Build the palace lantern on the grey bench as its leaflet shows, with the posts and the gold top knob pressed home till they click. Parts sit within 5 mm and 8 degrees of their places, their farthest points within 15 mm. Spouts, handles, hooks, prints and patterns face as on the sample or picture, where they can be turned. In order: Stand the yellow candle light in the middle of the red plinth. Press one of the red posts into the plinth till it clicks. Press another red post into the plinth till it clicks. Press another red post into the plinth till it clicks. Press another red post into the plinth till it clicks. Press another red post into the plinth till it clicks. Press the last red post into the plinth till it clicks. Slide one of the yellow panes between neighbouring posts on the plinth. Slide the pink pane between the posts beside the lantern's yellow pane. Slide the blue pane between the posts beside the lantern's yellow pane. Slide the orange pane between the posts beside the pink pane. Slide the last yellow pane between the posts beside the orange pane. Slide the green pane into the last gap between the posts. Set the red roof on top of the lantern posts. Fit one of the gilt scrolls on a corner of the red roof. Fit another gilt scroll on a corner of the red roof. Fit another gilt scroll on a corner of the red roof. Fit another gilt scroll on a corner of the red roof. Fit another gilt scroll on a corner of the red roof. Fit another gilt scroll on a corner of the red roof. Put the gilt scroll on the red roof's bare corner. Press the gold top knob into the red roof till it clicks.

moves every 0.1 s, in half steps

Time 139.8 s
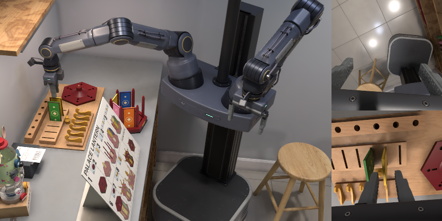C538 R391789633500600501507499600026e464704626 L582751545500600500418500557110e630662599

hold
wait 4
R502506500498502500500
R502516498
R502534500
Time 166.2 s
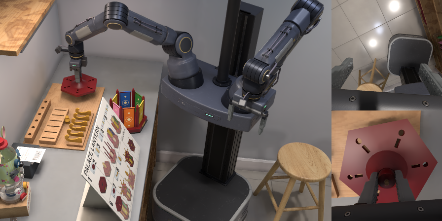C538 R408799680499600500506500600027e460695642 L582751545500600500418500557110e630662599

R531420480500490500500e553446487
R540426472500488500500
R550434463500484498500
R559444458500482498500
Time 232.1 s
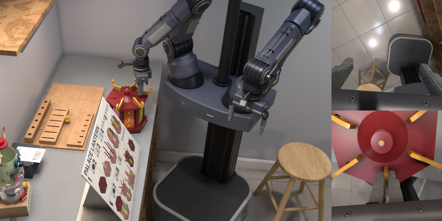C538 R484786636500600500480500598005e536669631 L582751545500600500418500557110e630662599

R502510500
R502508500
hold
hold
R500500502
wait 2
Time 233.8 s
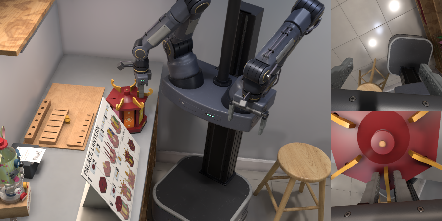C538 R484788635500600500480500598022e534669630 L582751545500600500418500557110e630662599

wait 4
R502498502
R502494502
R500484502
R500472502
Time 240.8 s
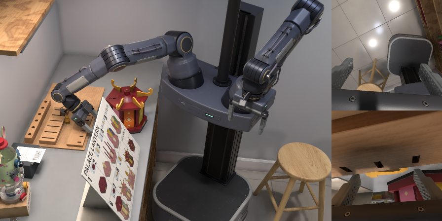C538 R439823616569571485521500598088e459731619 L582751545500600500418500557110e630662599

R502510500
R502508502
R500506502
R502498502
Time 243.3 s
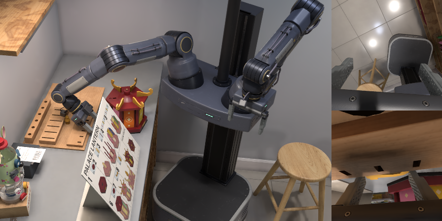C538 R439823616569571485521500598071e459731619 L582751545500600500418500557110e630662599

R498468502502494506500
R496472506503488510500
R492476505503480516500
R490480505503476522500
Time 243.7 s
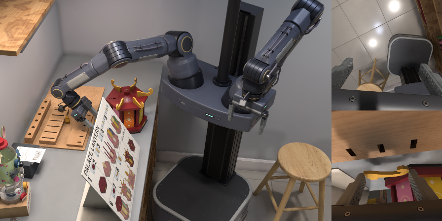C538 R438817617565576492513500599071e462725617 L582751545500600500418500557110e630662599

R488482503500474526500
R488486505500472524500e538476472
R486488505500472524500
R486488503498472526500
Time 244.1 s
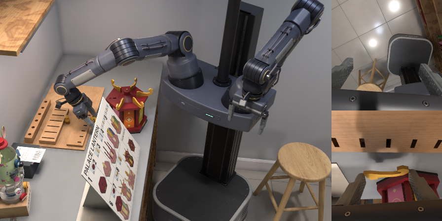C538 R435814617550587504492500600071e470718611 L582751545500600500418500557110e630662599

R486488503496472526500
R486488503494472526500
R484490503495474524500
R484490501495474524500
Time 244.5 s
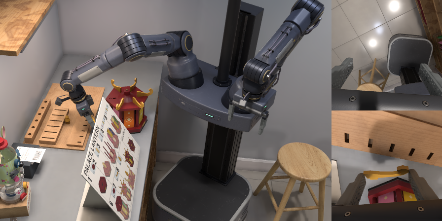C538 R431812618531595509472500596071e477711609 L582751545500600500418500557110e630662599

R484488501492472526500
R486488501491472523500
R486490499489472523500e522472501
R486492497487474521500e520470505
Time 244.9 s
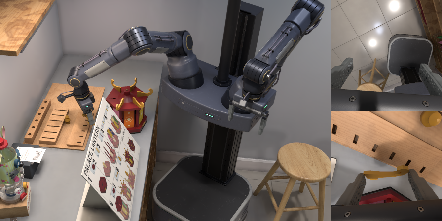C538 R428810618512599506452500588071e483704609 L582751545500600500418500557110e630662599

R484490499487474521500
R486490499485472521500
R486490497485472521500
R486490495483474519500
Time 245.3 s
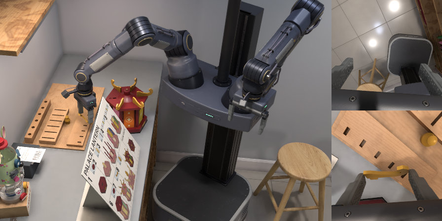C538 R424808617495600496435500576071e484696614 L582751545500600500418500557110e630662599

R488490495483474517500
R488490495481472517500
R488490495479472517500
R488492495479472515500e461472572
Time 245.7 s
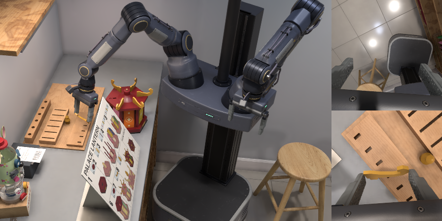C538 R421806615485597480421500561071e478687626 L582751545500600500418500557110e630662599

R490492495479472515500e459480574
R490492495479472513500
R490492495477472513500
R492492494475472510500
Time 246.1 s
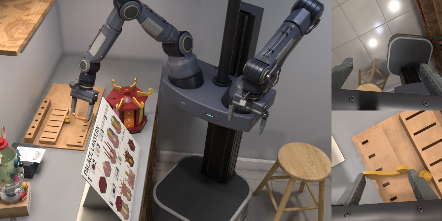C538 R419805614482590461410500543071e469684643 L582751545500600500418500557110e630662599

R492492494475472510500
R492494494475472508500
R492496494475472508500
R496498496476472506500
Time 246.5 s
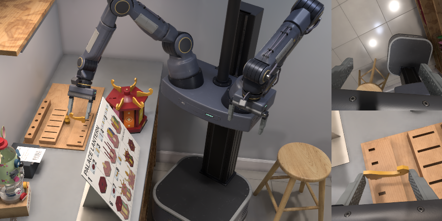C538 R417804612486580442403500523071e461687654 L582751545500600500418500557110e630662599

R498504498478476505500
R498510498482480503500
R498524498488486501500
R500536498494494500500e474540492
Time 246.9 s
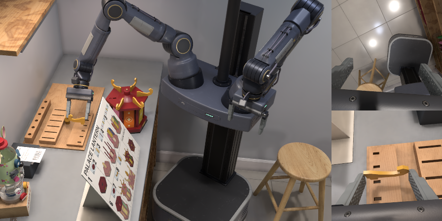C538 R416807612494571430400500508071e454695658 L582751545500600500418500557110e630662599

R502536500e481532491
R502526502e488522495
R504512502500500500500
hold
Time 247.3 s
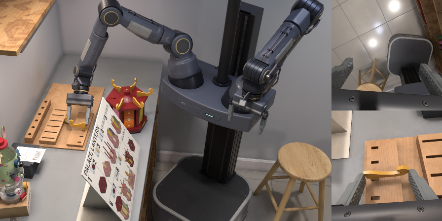C538 R416813612495571429400500507071e451700657 L582751545500600500418500557110e630662599

hold
hold
hold
R500502498
R500508498
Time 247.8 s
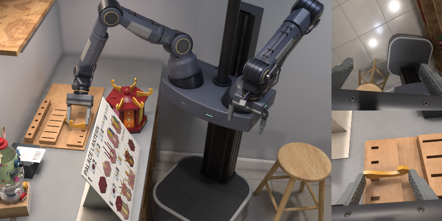C538 R416813611495571429400500507071e451700656 L582751545500600500418500557110e630662599

R500510498
R500508498
R502504500
R502502504
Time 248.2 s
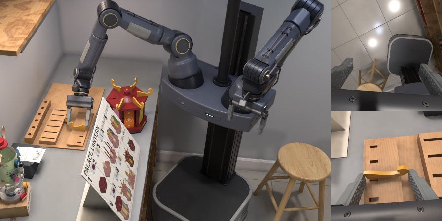C538 R416815611495571429400500507071e450702656 L582751545500600500418500557110e630662599

R502500506
R502500506
R502500506
R502502504
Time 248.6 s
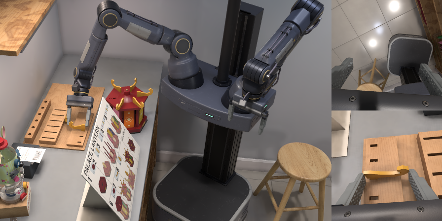C538 R416815611495570429400500507071e450702656 L582751545500600500418500557110e630662599

R502504502
R502508500
R502508498
R502508498
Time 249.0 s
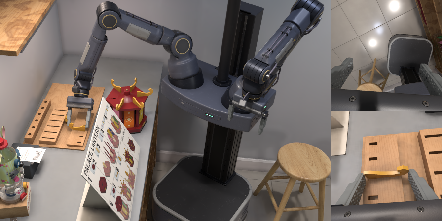C538 R416817611495571429400500507071e450704656 L582751545500600500418500557110e630662599

hold
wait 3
R502500500500500500518
hold
hold
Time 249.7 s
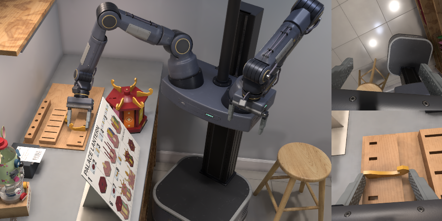C538 R416818611495571429400500507073e449704656 L582751545500600500418500557110e630662599

hold
hold
hold
hold
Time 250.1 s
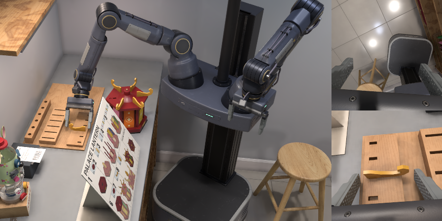C538 R416818611495571429400500507089e449704656 L582751545500600500418500557110e630662599

hold
R502484502
R502466502
R502438500
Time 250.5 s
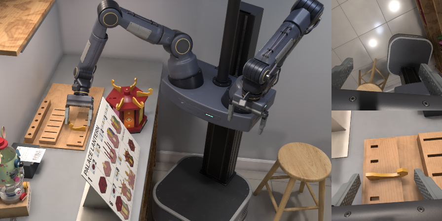C538 R416813611495571429400500507089e451702657 L582751545500600500418500557110e630662599

R500416500
R502400500
R502398500502502500500e554430507
R502418500506510500500e554438503
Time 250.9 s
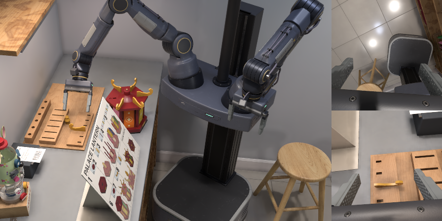C538 R416792611493571430400500509089e461686659 L582751545500600500418500557110e630662599

R500442498508518499500e548450501
R500460500512526497500
R500476500516532497500
R500486500516534495500
